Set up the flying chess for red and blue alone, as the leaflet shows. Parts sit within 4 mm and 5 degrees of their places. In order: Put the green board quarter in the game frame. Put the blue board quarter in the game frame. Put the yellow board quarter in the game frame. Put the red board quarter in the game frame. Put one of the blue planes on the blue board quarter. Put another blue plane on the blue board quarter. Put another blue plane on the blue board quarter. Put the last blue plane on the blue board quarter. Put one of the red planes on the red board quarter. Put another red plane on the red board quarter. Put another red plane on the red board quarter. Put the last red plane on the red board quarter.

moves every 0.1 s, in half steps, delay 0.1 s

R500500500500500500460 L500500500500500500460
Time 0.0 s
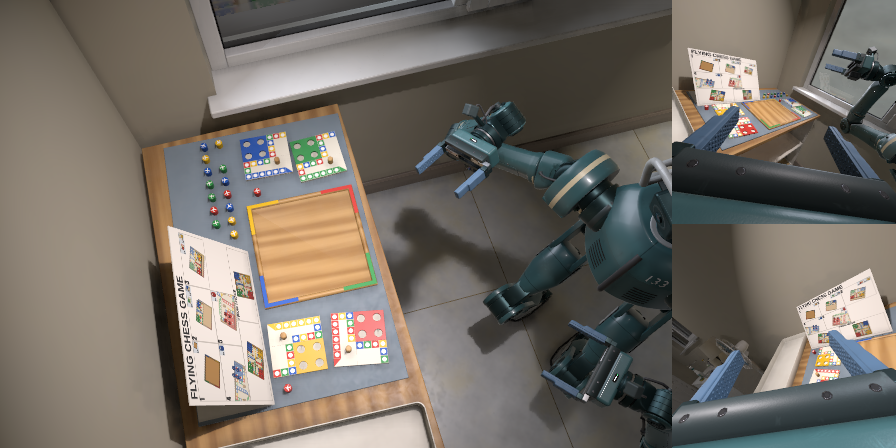C567 R544785396426507434441541570110e573850459 L604808313417507556555493583110e680872270

R496494499491502502460 L496510507497502497460
R489482495479504503460 L492528517492502492460
R480464491457504508460 L484554533481506479460
R470444486433506514460 L477582552467512465460
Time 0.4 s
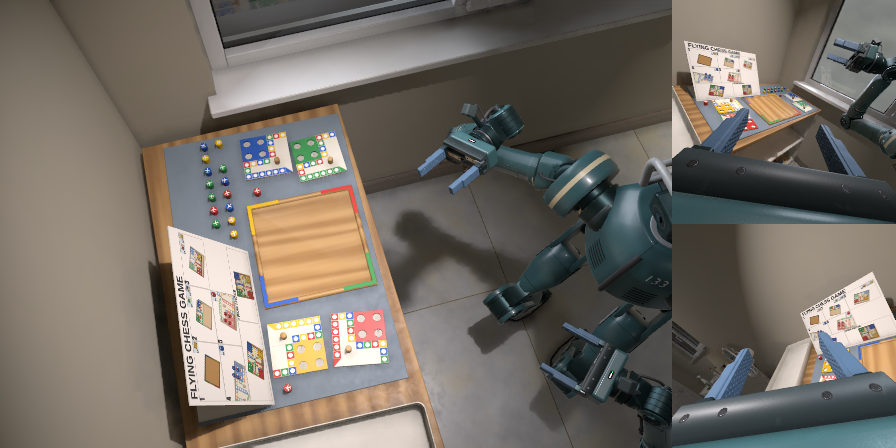C567 R542780395424493435441551563077e573854454 L602815317420518557557495582079e679870269

R466432486416504523460e494584389 L471598561458514455460
R474424487411498534464e504594353 L470604563451516447462
R490430483421490544500e520586351 L475598558451516449500
R506440475437482554500e533568368 L476590554454516452500
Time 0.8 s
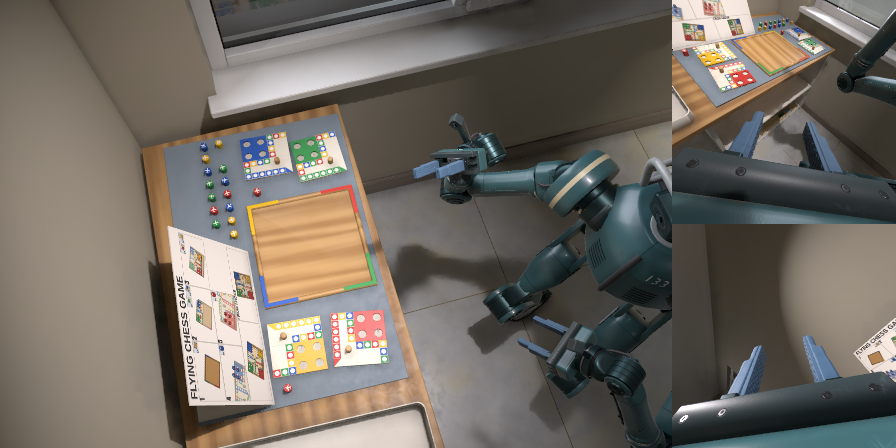C567 R536766391433441454427563526041e573872427 L596837331442563551566501575043e665857268

R519452466452478560500 L480580549461514457500
R529470449473472559500 L482566541471510468500
R534486438492470558500 L485554535477508476500
R536500431507468555500 L489544528483506484500
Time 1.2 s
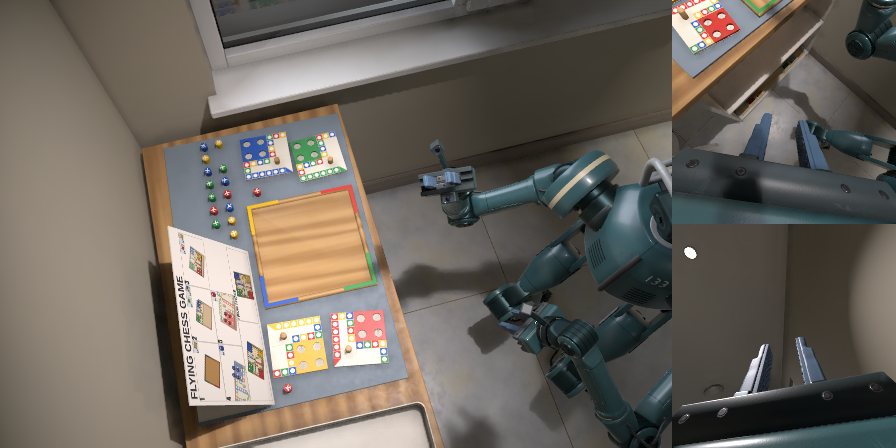C567 R541758380475411461404528497032e575874428 L592852341466587536573500568032e652849276

R535518418524468551500e465386633 L491530518490504489500
R534532412540470547500e470380589 L495520511493502494500
R529548406554474540500e475388551 L496510507
R522562402566478535500e478394530 L500502502
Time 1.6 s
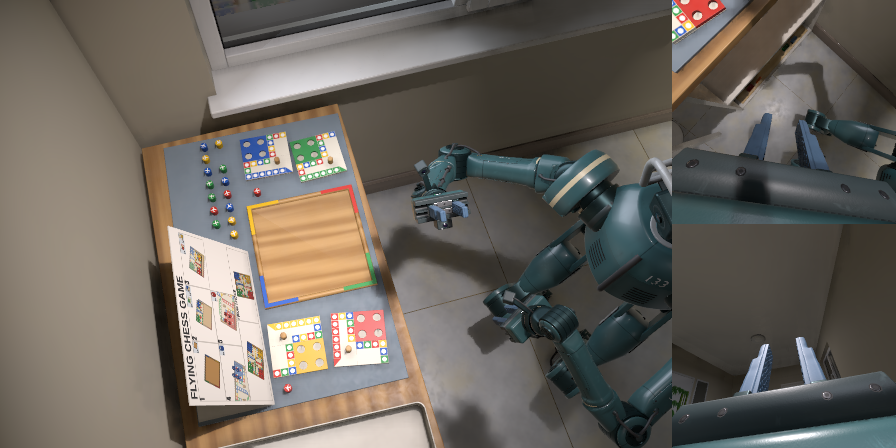C567 R549764361517424438403497477032e568850449 L590857344471591531574500567032e649848279

R512576402575482529500e482396516
R502586408583490523500e484402500
R491592420589500516500e487408495
R480596431590510510500
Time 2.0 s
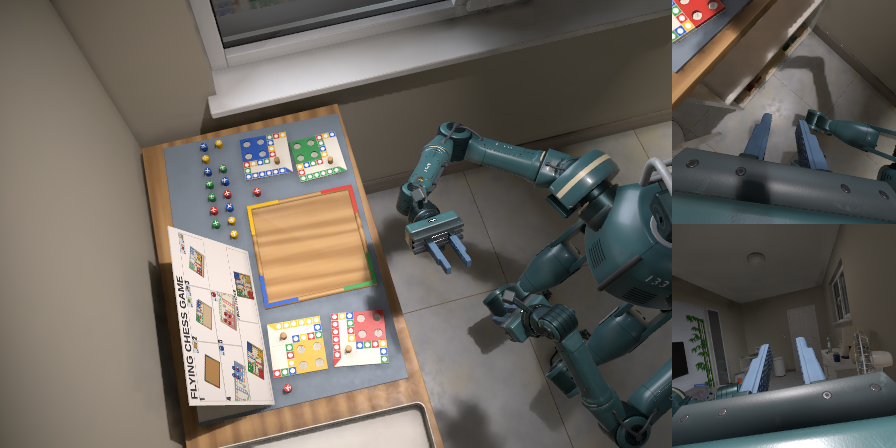C567 R551779342534468412406496465032e565834449 L590857344471590531574500567032e649848279

R466598444592520504500
R459596457590528502500
R453592474589538499500
R447584489585546498500
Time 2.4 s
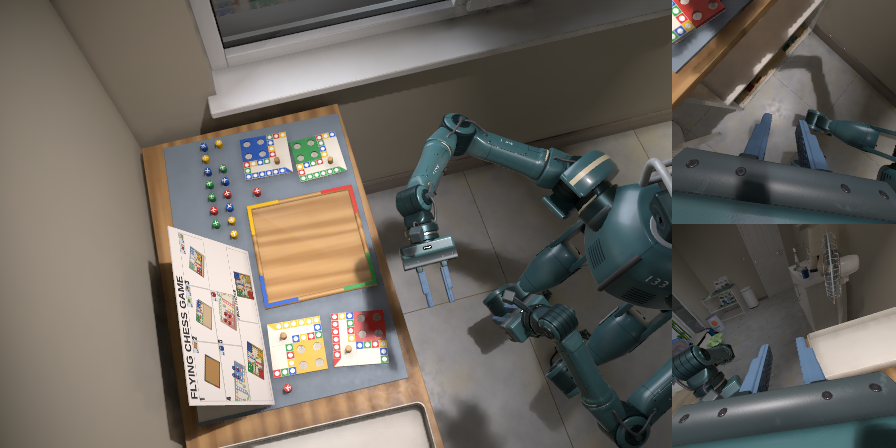C567 R543803330517539410402515488032e563813442 L590857344471590532574500567032e649848279

R443572505581554499500
R445562515574560502500
R453544521561558503500e513432446
R462528521549550504500
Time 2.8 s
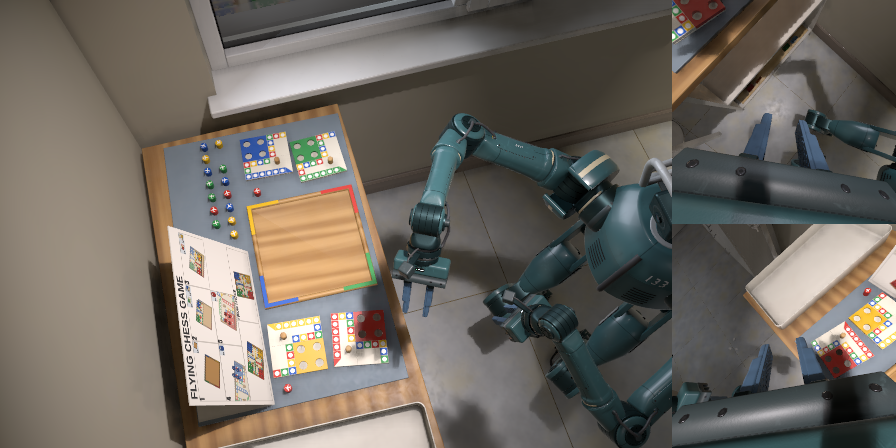C567 R533816332490578439405511531032e564801433 L591857344471590532574500567032e649848279

R475514517534536504500
R487508511520522503500
R495504505508510502500
R498502501
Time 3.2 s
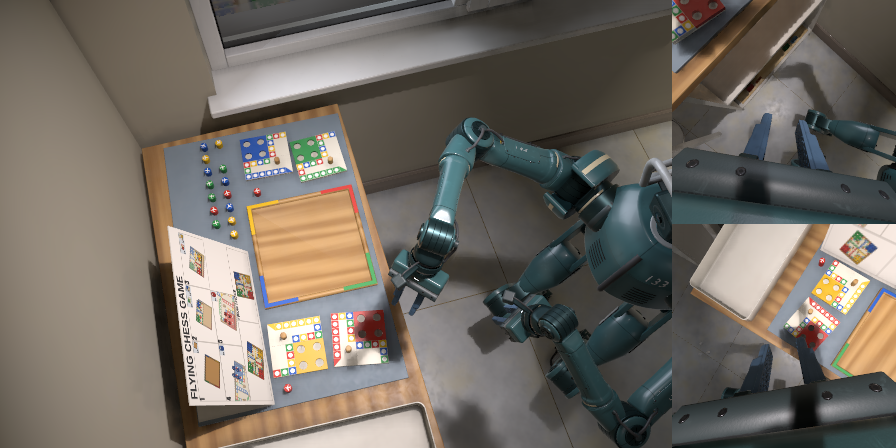C567 R528819336476589462416500554032e566792425 L591857344471590532574500567032e649848279

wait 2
R500500498500500500500
B501497499
R500500500 B503494497
B504491496
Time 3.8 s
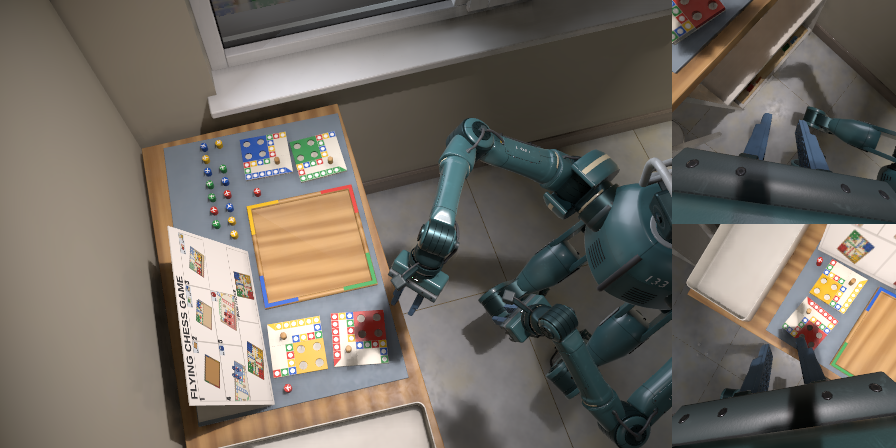C567 R527819336475589462416500554032e565792425 L590857344471590532574500567032e647848279

B505488495
B507485494
B508482493
B509480491
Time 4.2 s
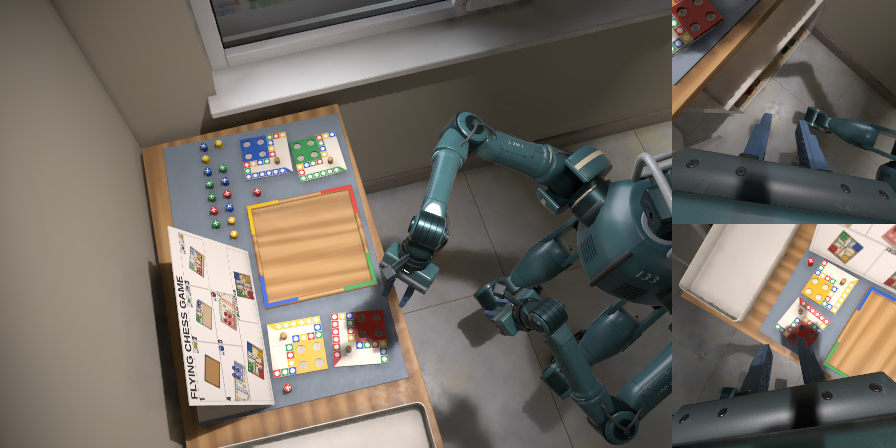C567 R521819342475589462417500556032e560792431 L584857349472590532575500566032e639848283

B510477490
B512475489
B513473489
B513470488
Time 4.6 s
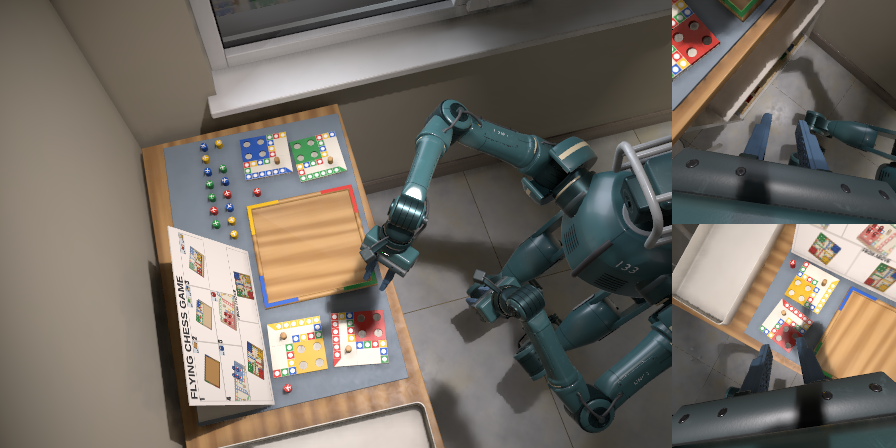C567 R511819351474589463418500558032e554792438 L574857356473590533577500564032e629848289

B513468487
B514467486
B516466485
B516464485
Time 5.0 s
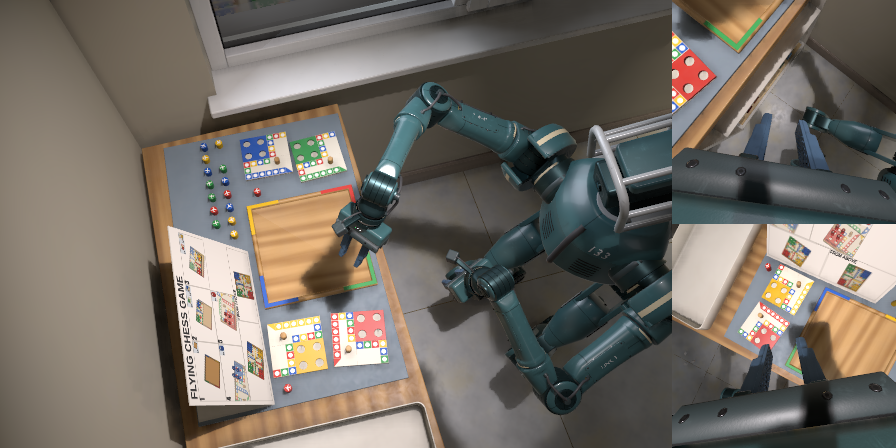C567 R497819365472589464421500561032e543792450 L560857368474590534580500560032e612848298

B516463484
B517462484
B517462484
B517461484
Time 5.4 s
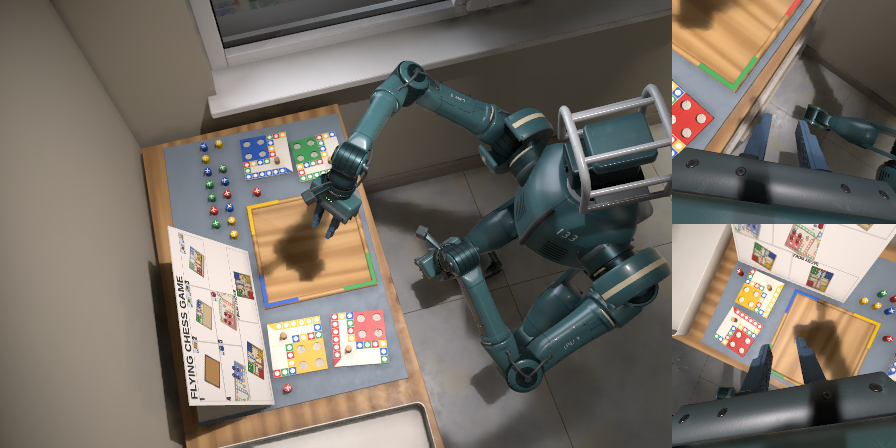C567 R481819383471589465424500565032e531792466 L544857382476590535583500556032e593848310

B517461484
B517460483
B517461483
B517462484
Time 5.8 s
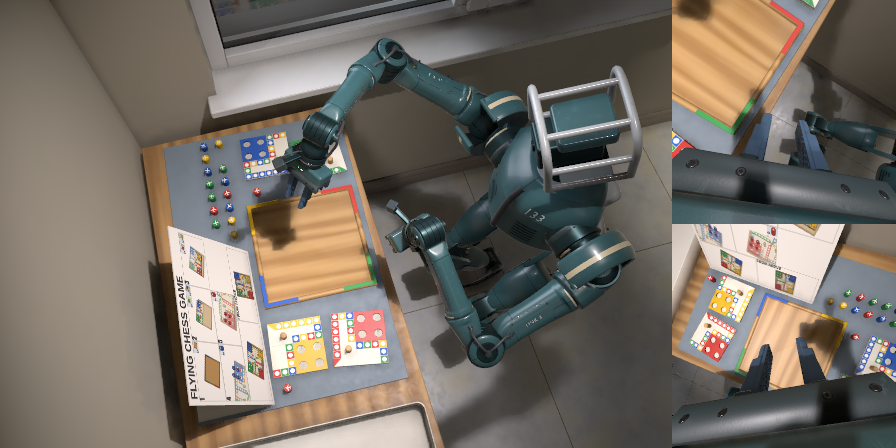C567 R464819402469589467427500568032e519792483 L528857399477590536585500552032e573848324

L500500500 B516463485
B516464485
B515466485
B515467486
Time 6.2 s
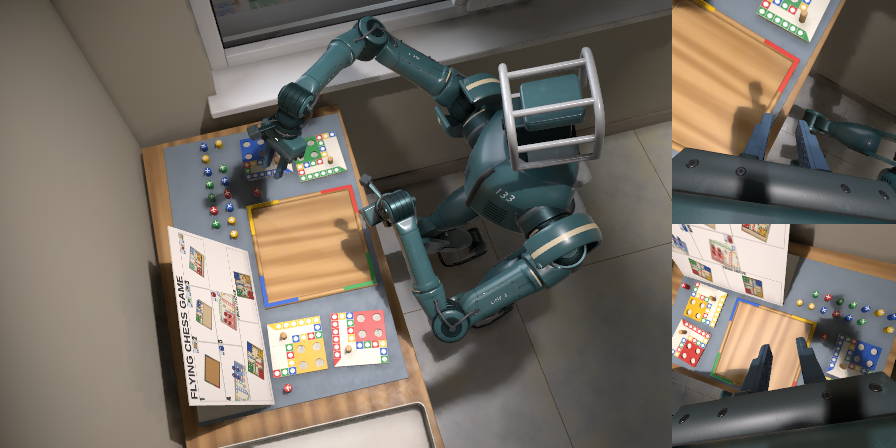C567 R448819424467589468431500572032e506792503 L511857417479590538588500547032e550848342

B514469487
B513471488
B512473488
B511475489
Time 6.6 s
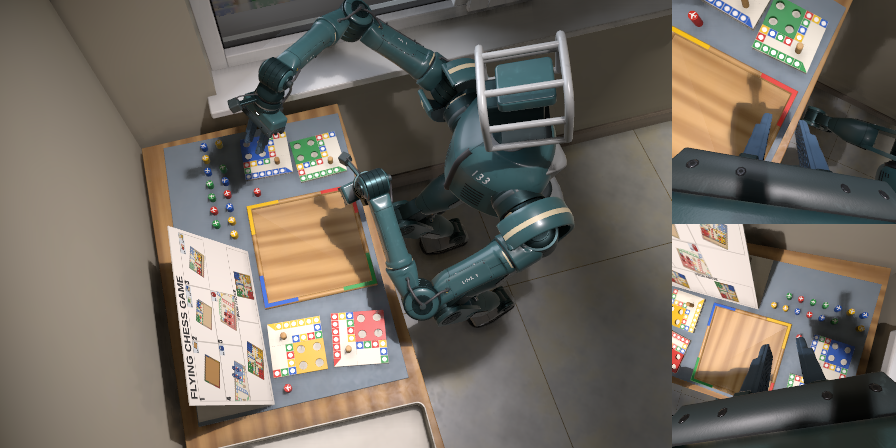C567 R437819441466589470434500575032e498792517 L500857431481590538590500544032e536848354

B510477491
B509480492
B508483493
B507485494
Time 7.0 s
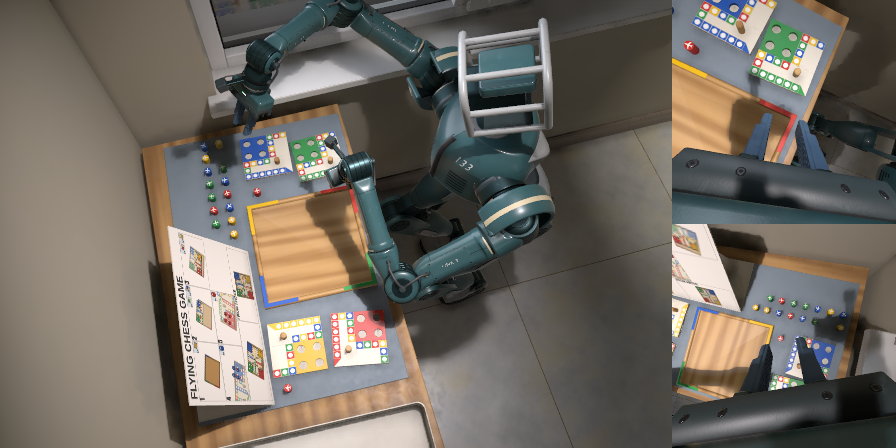C567 R430819453465589471436500577032e493792527 L492857441482590539591500541032e527848363

B505488495
B504491496
B502495497
B501498499
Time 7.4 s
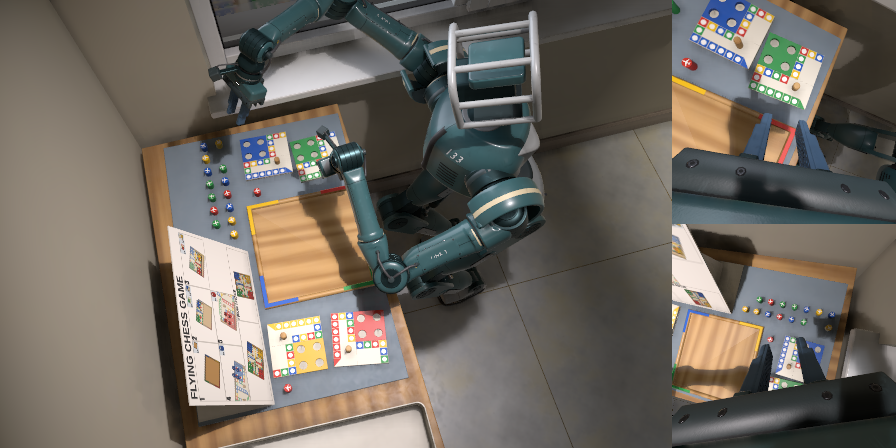C567 R426819459465589471437500578032e491792531 L488857446483590539592500540032e523848366

hold
hold
hold
hold
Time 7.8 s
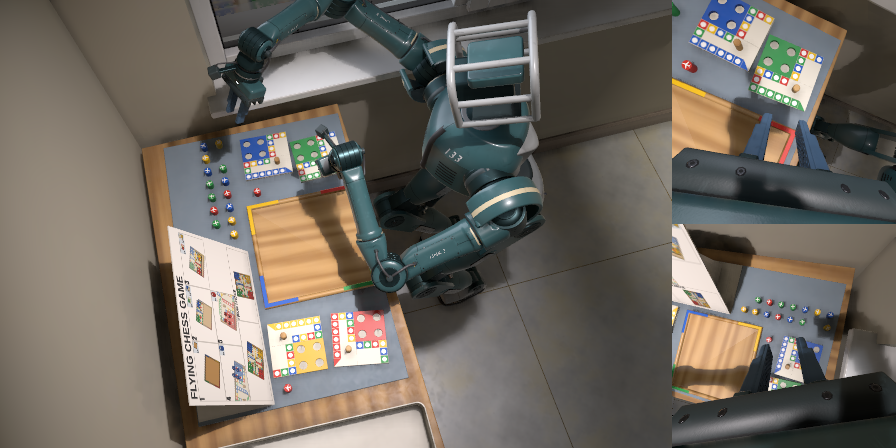C567 R426819459465589471437500578032e491792531 L488857447483590539592500540032e523848367

E509512
E527536
E547563
E556575
E549566
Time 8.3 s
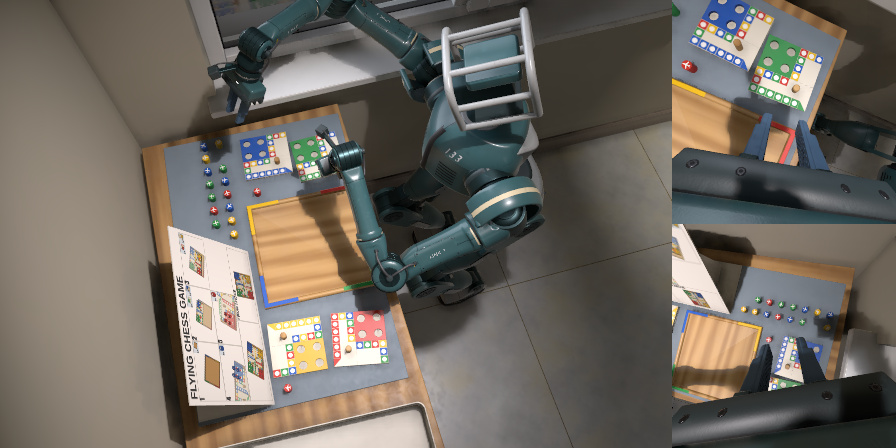C567 R426819459465589471437500578032e491792531 L488857447483590539592500540032e523848367

hold
hold
hold
hold
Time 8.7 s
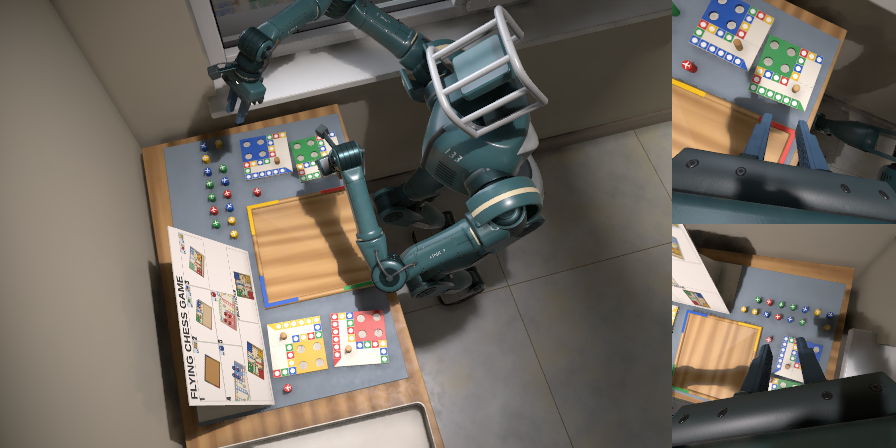C567 R426819459465589471437500578032e491792531 L488857447483590539592500540032e523848367

hold
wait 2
L497508514500508500500
L493518529498520500500
L489532549496540499500
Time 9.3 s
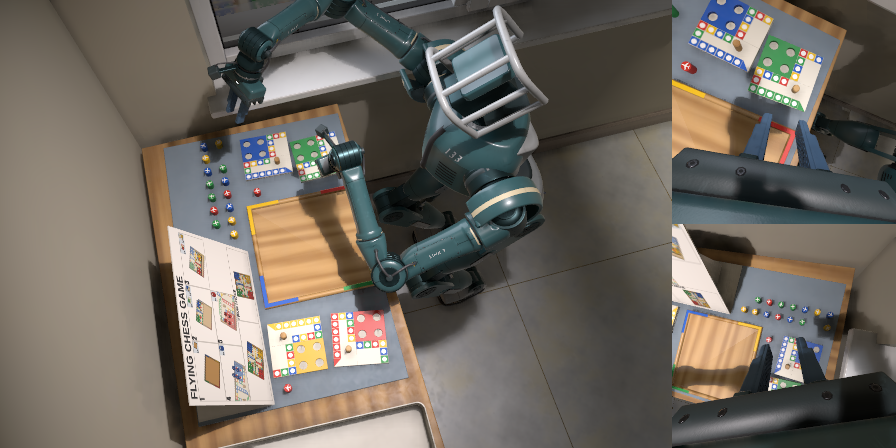C567 R426819459465589471437500578032e491792531 L488858449485590540593500536032e522849369

L486544563494558499500
L484552566494568499500
L484554564494570501500
L489556551496562501500
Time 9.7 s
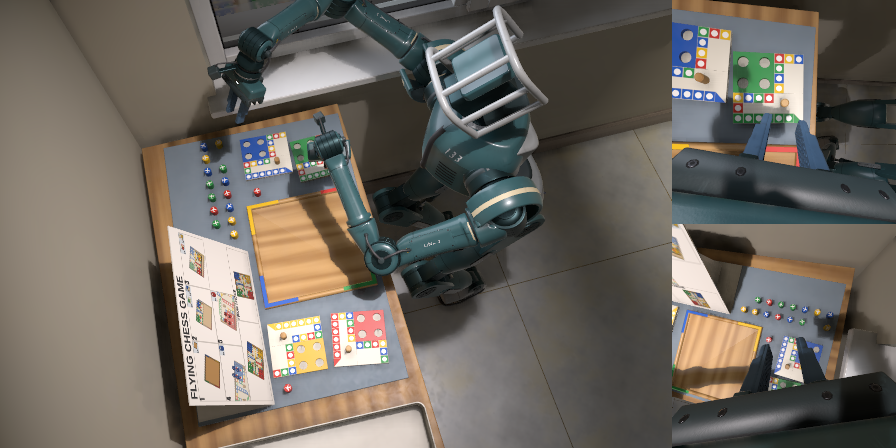C567 R426819459465589471437500578032e491792531 L485867460501592539600500498032e519848379

L491556535496548501500
L495546517498528502500
L499530506500514502500
L500514502
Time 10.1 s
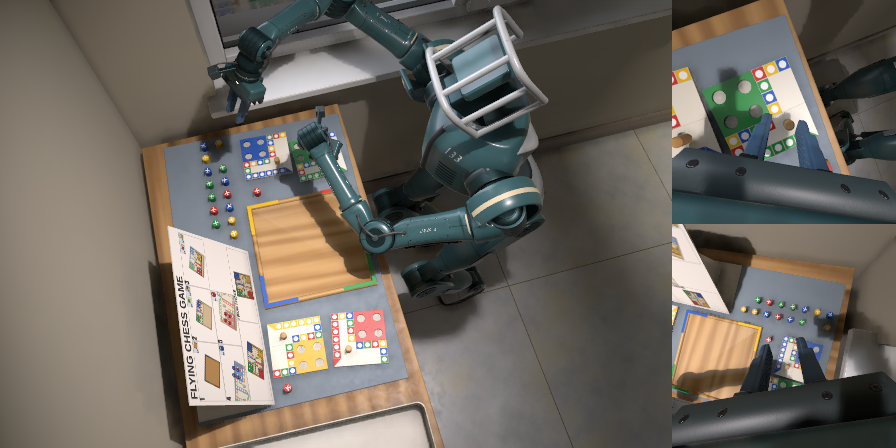C567 R426819459465589471437500578032e491792531 L484879469515593533592499461032e517848390

hold
L500500500
hold
L500500498
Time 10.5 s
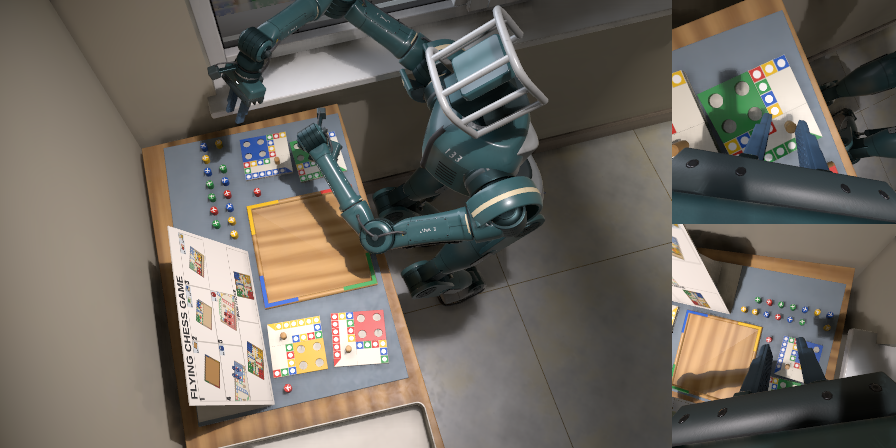C567 R426819459465589471437500578032e491792531 L484880469515593533592500460032e517848391

L507502497
L511504494498502502500
L514512492
L511520494500502500500
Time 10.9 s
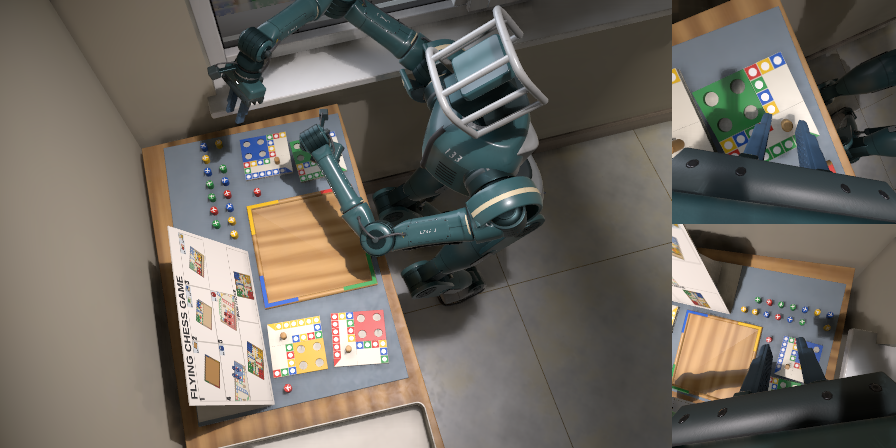C567 R426819459465589471437500578032e491792531 L486881468514594532591500459032e518850389

L507526495500502500500
L502526498
L500520500
L498512500e504512503
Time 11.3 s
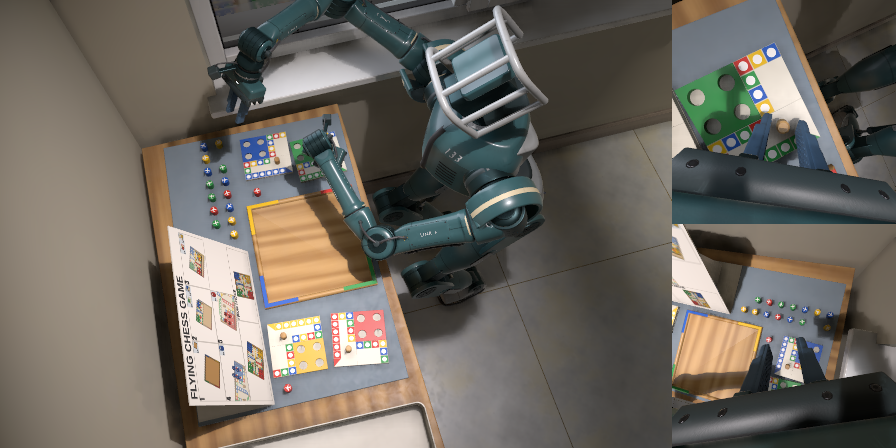C567 R426819459465589471437500578032e491792531 L486886467514594532591500459032e519852388

hold
hold
hold
L502500500500500500468
hold
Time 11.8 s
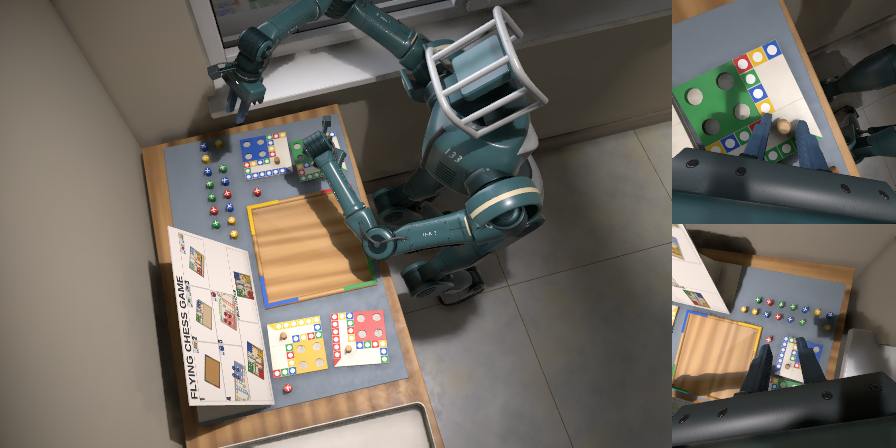C567 R426819459465589471437500578032e491792531 L486887467514594532591500459032e519853388

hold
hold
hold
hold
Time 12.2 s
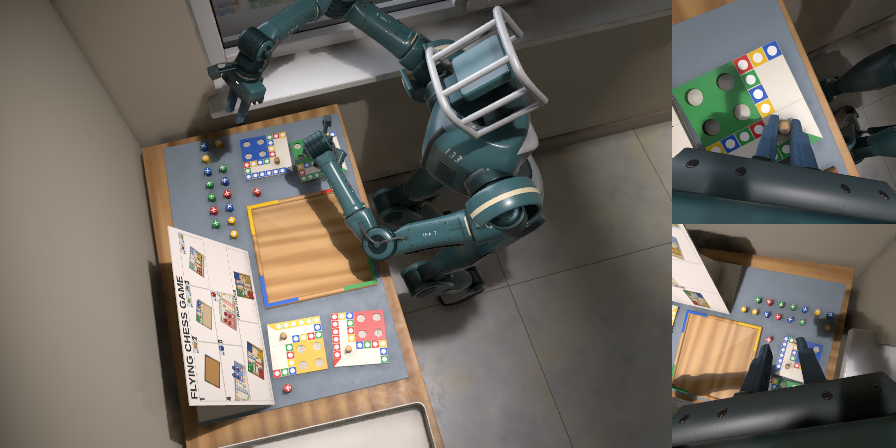C567 R426819459465589471437500578032e491792531 L486887467514594532591500459015e519853388

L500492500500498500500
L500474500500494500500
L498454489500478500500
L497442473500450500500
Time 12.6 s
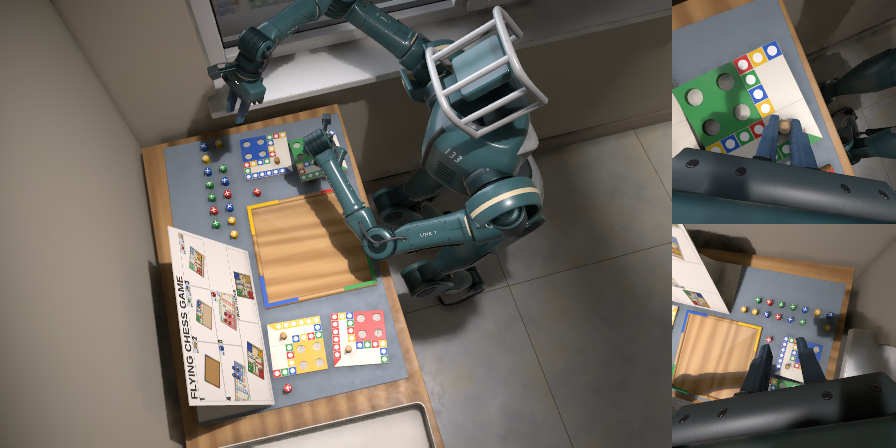C567 R426819459465589471437500578032e491792531 L486882466512594533594500466017e518851387

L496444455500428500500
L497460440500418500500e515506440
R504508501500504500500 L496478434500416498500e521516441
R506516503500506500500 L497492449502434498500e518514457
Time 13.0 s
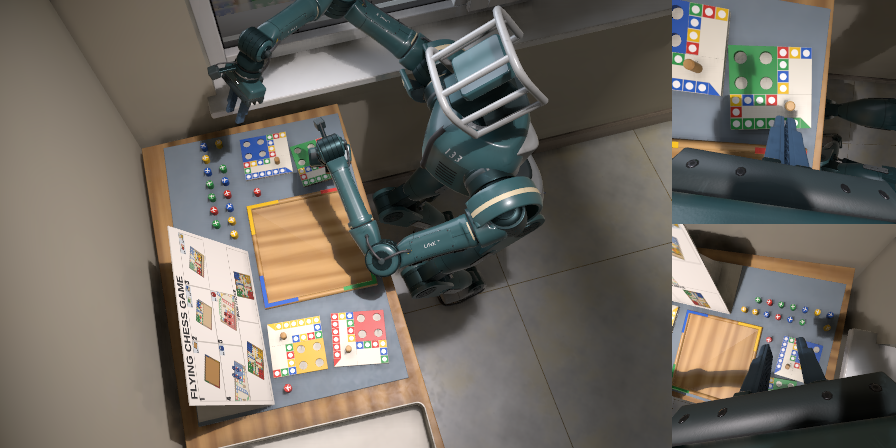C567 R426819459465589471438500578032e491792531 L485873456493594534598501517000e520851377

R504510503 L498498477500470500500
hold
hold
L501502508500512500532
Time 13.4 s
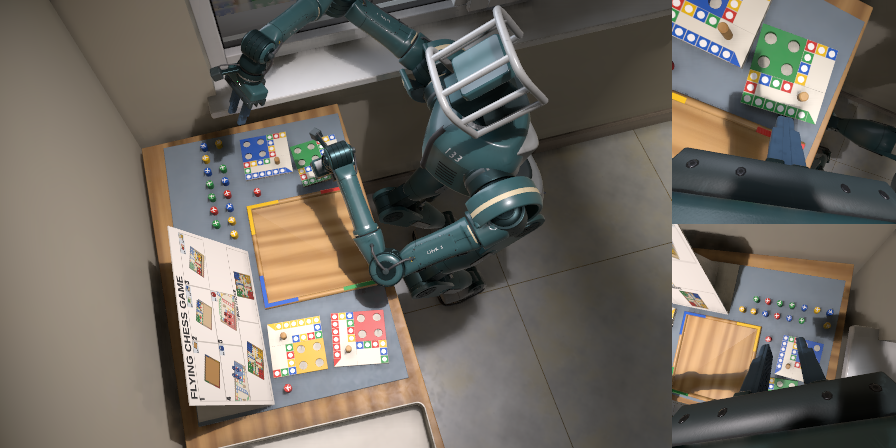C567 R427821460464589472439500579032e491793532 L485872451486594532592501538000e522853371

L503506517500526500500
L505510527500548500500
R500502500500502500500 L506512534502568500500
R500514500500508500500 L506514536502578500500
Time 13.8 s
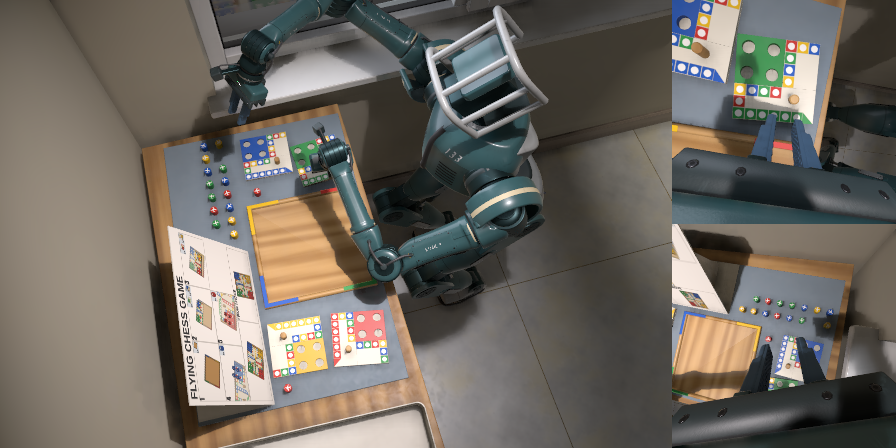C567 R427821460464589472439500580032e491793532 L486874456496594535599500511026e521852374

R500530500500518500500 L506516536500580500500
R500552502500536500500 L506516534500572500500
R497566504500552500500 L505516527500558500500
R500566502500552500500 L503516517502538500500
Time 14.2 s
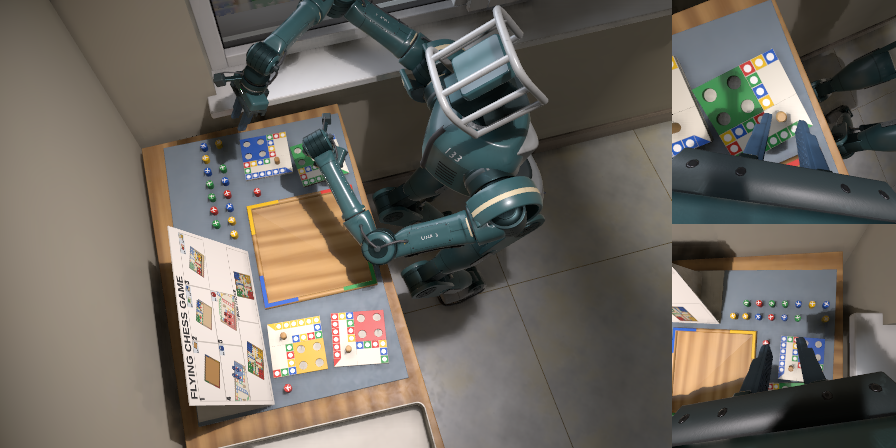C567 R427832460458589483462500593032e490794532 L487878464517593531588500452032e517848386

R500558502502546500500 L502518509500520500500
R500542502502532500500 L502512502
R500526500500518500500
hold
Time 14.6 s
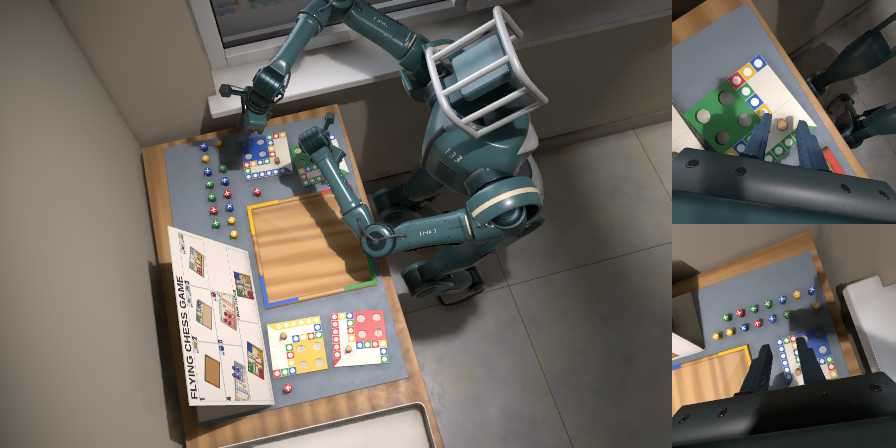C567 R427841460455589494485500599032e489794529 L488880465520593529583499444032e517848388

hold
R500500500
hold
L500502500
L500508500500492500500
L498516500500482502500e508520491
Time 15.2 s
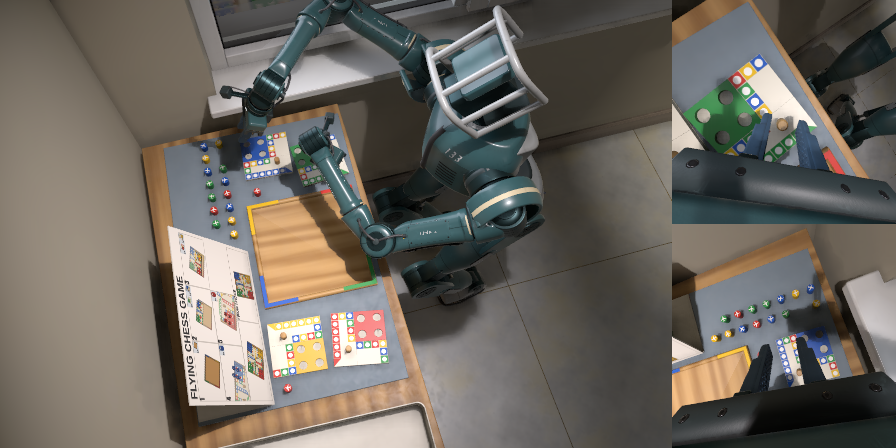C567 R427842460455589494487500599032e489794529 L488881465519593530585499447032e518849387

L498524500500480502500
L500528500500482500500
L500524500500488500500
L500516500
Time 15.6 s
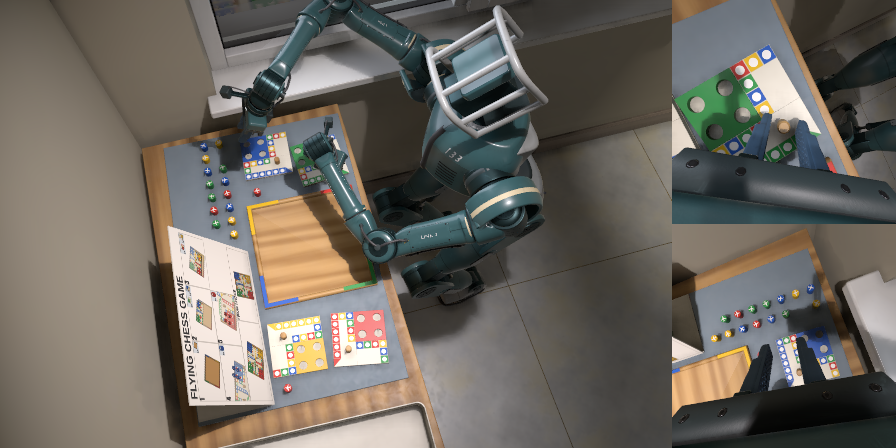C567 R427842460455589494487500599032e489794529 L487885465515594532590500457032e519853386

hold
L500502500
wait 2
L500500500500500500468
hold
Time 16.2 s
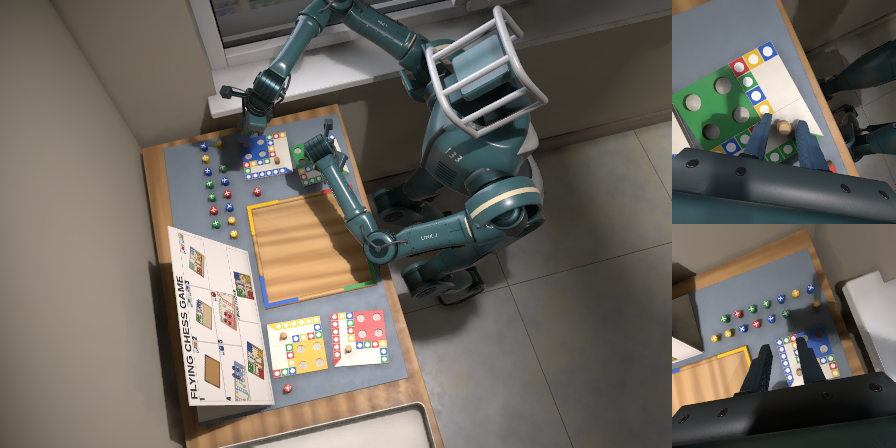C567 R427842460455589494487500599032e489794529 L487887465515594532591500458032e519854385

hold
hold
hold
hold
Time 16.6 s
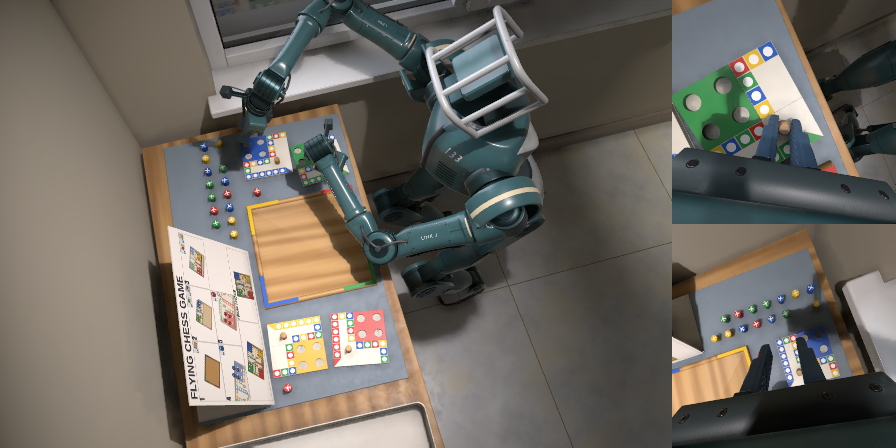C567 R427842460455589494487500599032e489794529 L487887465514594532591500458015e519854385

L500490500500498500500
L500474500500496500500
L499456492500478500500
L498442475500450500500
L494444454502430500500
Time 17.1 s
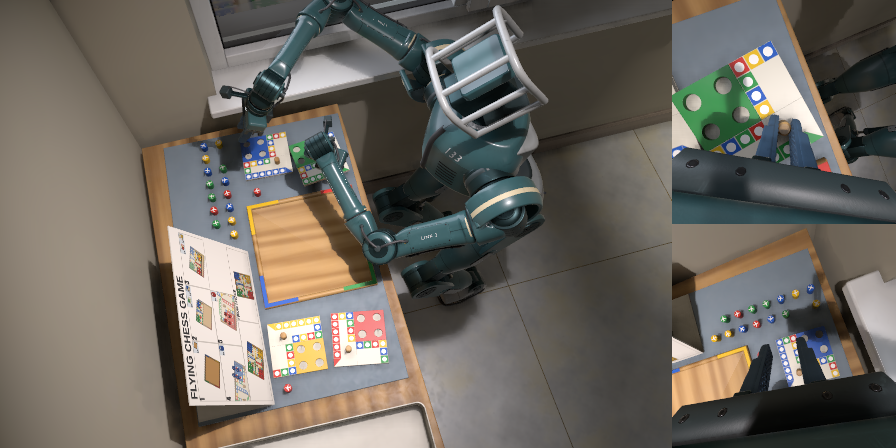C567 R426842460455589494487500599032e489794529 L487880464510594533596500471015e519851381

L495460440502420500500e517508440
L496478436500416498500
L494488436500416498500
L494494436500416500500
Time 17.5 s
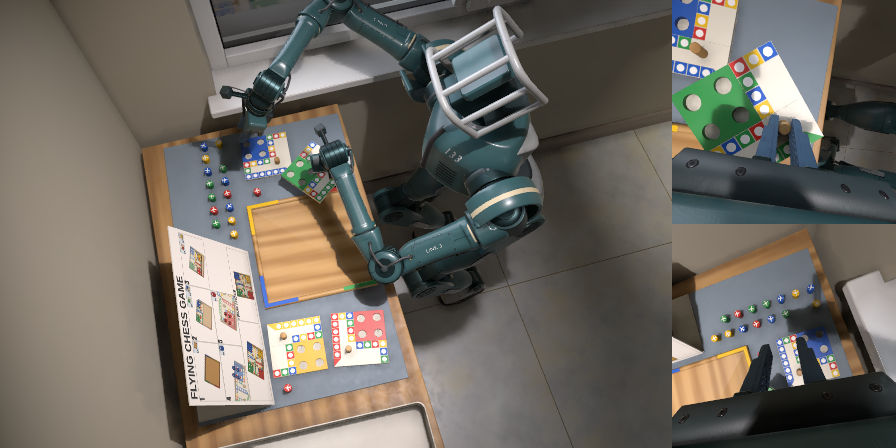C567 R427842460455589494487500599032e489795529 L486872450488593534595500532015e523853369

L496498436500414500500e518510469
R506508503500504500500 L495500438500414498500e514496468
R517522507500508502500 L495500438500414498500e507470463
R534544514500518502500e506500513 L495498438500414500500e503454462
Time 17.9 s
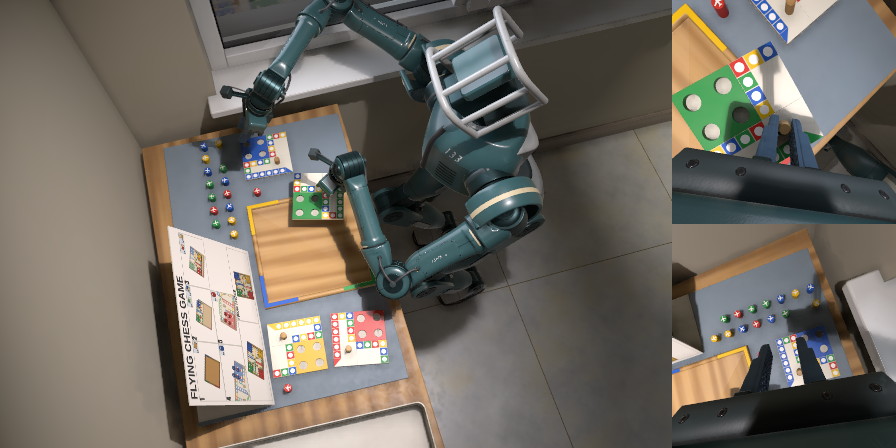C567 R427843460455589495489500599032e489795530 L484872436470593520556500583015e527851360

R553570522500532502500 L497498438500414500500e500440467
R561588523502544502500 L497500436500414498500e499434473
R561600523501550504500 L497500436500414498500e500432476
R551600520501548504500 L496500432500414500500e502424480
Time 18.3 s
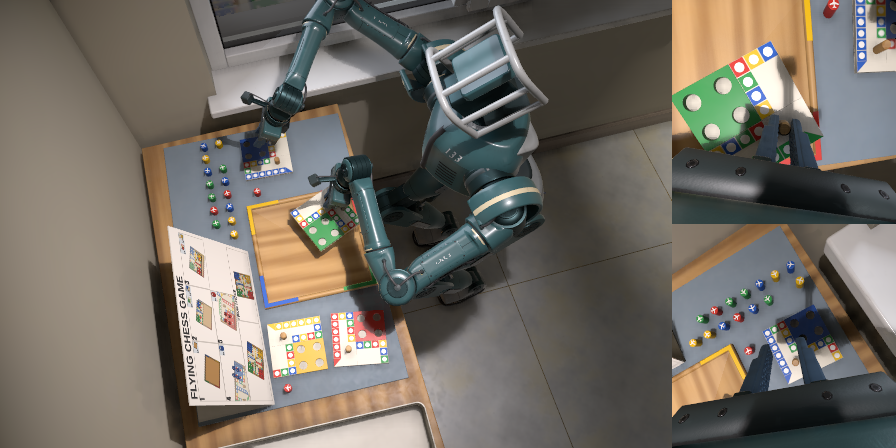C567 R439859465453588507515500599032e488796530 L483872423465593497493500600015e527838354

R536590517500538502500 L497500430500414500500e506432481
R521572510500526500500e488510486 L497504426500414498500e507434485
R508548503500514500500e488524486 L498508422500416498500e511450484
R502524498 L499518427500430500500e513468484
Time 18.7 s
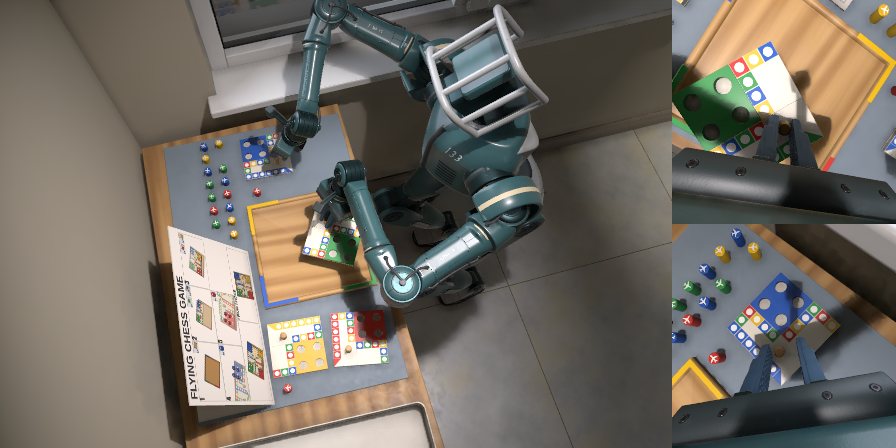C567 R446878468455587519539500592032e485801525 L483873406474593476434500575015e529824350

L498532435500452500500e516486481
L499536453500474500500e513510482
L500532478e505516493
L501522496
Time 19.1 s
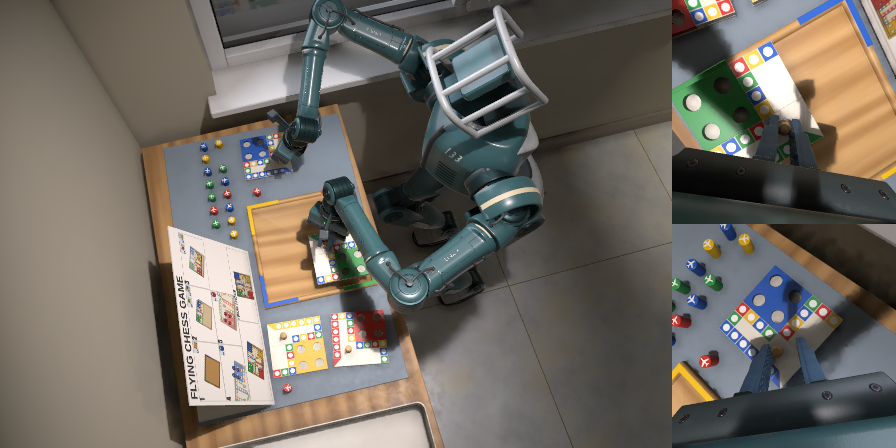C567 R446880467456588519540500592032e484802525 L482880394482594469413500550015e531824346

L502510500
hold
hold
hold
